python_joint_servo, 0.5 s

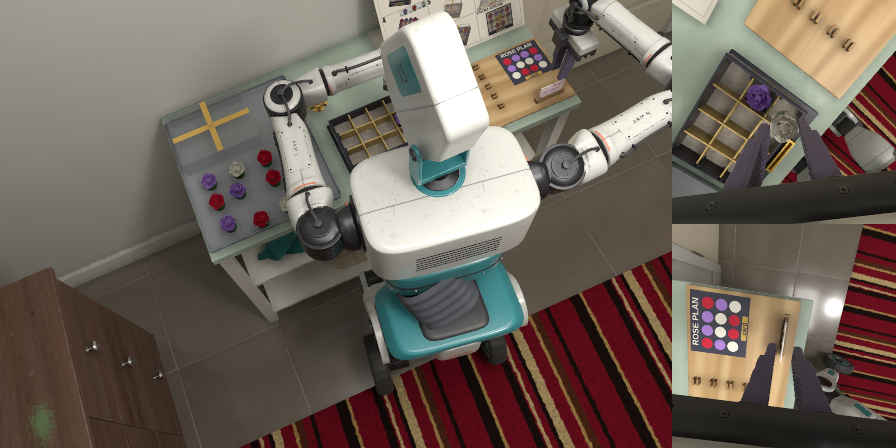R joints 110 79 -107 101 -86 92 -77, 413 -447 127, 0 0 -100, -99 -15 0, 22. L joints 92 5 -88 90 92 -92 50, 401 -50 117, -1 0 -100, -59 -81 0, 40. Torso joints 280. Base. Camera -426 208 1461, 40 0 -92, -24 -96 -11
right.servo_j([1.911, 1.375, -1.861, 1.765, -1.495, 1.598, -1.341])
right.gripper.move(0.022)
left.servo_j([1.606, 0.082, -1.544, 1.579, 1.612, -1.603, 0.868])
left.gripper.move(0.040)
torso.move(0.280)
base.move(0.000, 0.000, 0.000)

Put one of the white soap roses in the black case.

left.servo_j([1.573, 0.084, -1.568, 1.585, 1.577, -1.574, 0.870])
left.gripper.move(0.036)
